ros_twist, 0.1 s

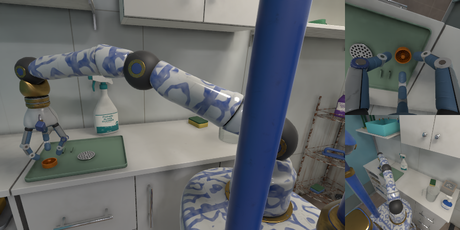R 384 545 57, -1 0 -100, 26 97 0, 50, tips 0 -33 147, 28 16 146, -28 16 146. Base. Camera -247 339 368, 90 -30 -32, -31 -95 3

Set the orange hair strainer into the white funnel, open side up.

twist: {linear: {x: 0.006, y: 0.008, z: -0.076}, angular: {x: 0.00, y: 0.00, z: 0.00}}
gripper: {position: 0.050}
thumb: {thumb_x: 0.000, thumb_y: 0.000, thumb_z: 0.000}
index: {index_x: 0.000, index_y: 0.000, index_z: 0.000}
middle: {middle_x: 0.000, middle_y: 0.000, middle_z: 0.000}
cmd_vel: {linear: {x: 0.000, y: 0.000}, angular: {z: 0.00}}
